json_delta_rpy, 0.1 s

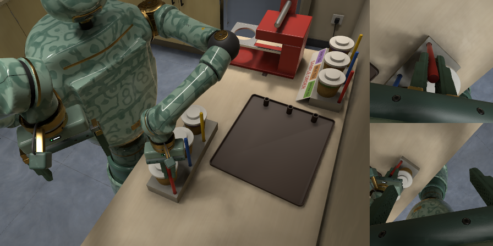R 393 -277 471, 0 0 -100, -39 -92 0, 110. L 406 -86 170, 13 -14 -98, -70 -71 1, 12. Base. Camera 794 -328 936, -49 42 -77, 74 66 -11

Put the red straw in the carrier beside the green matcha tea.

{"left": {"position": {"x": 0.1, "y": 0.0, "z": -2.0}, "grip": 0.08}}
